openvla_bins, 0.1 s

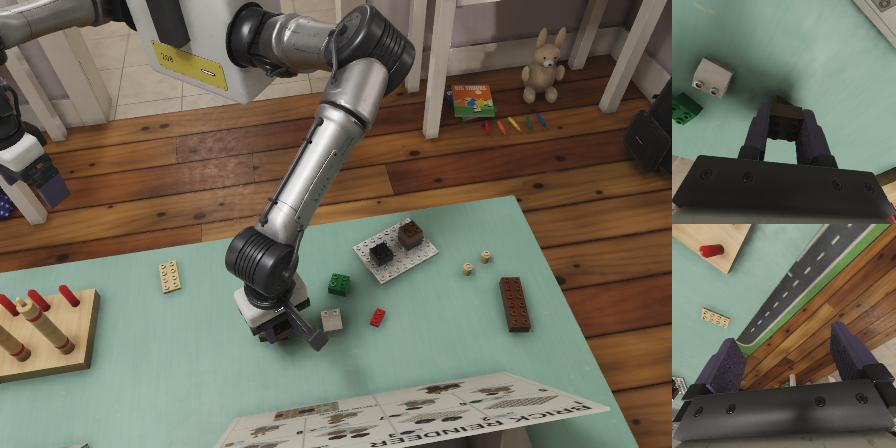R -491 -65 864, 5 62 78, -85 -38 36, 94. L -89 158 832, 4 63 77, -85 43 -30, 30. Base. Camera 805, -5 -62 -78

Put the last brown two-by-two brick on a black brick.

128 128 128 128 128 128 255 141 117 135 128 128 128 0 128 128 128
